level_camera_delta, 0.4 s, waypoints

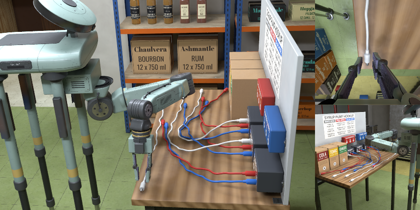R -100 840 1202, -3 98 -21, 99 0 -13, 27. Base. Camera 889, -2 42 91, 100 5 0

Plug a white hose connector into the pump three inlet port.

R500524500500500500500
